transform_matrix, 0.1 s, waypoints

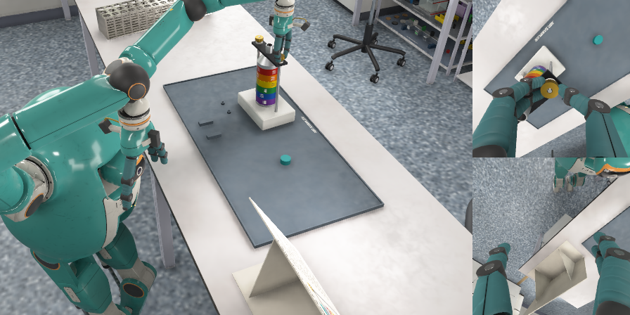R 319 -192 367, 0 0 -100, 1 100 0, 126, tips 0 -75 146, 12 74 147, -12 74 147. L 415 554 276, -1 0 -100, -3 -100 0, 17, tips 0 17 145, 12 -17 146, -12 -17 146. Base. Camera 750 -882 1108, -24 72 -65, 95 32 1
right matrix: -1.000 0.006 0.004 0.319 0.006 1.000 0.000 -0.192 -0.004 0.000 -1.000 0.367; gripper: 0.126; thumb: 0.000 -0.075 0.146; index: 0.012 0.074 0.147; middle: -0.012 0.074 0.147
left matrix: 0.999 -0.034 -0.008 0.415 -0.034 -0.999 0.005 0.554 -0.008 -0.004 -1.000 0.276; gripper: 0.017; thumb: 0.000 0.017 0.145; index: 0.012 -0.017 0.146; middle: -0.012 -0.017 0.146
base: 0.000 0.000 0.000

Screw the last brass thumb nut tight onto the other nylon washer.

right matrix: -1.000 0.000 0.001 0.319 0.000 1.000 0.000 -0.191 -0.001 0.000 -1.000 0.367
left matrix: 0.553 -0.833 -0.003 0.415 -0.833 -0.553 0.003 0.556 -0.004 0.001 -1.000 0.276; gripper: 0.003; thumb: 0.000 -0.006 0.134; index: 0.012 0.001 0.138; middle: -0.012 0.000 0.139
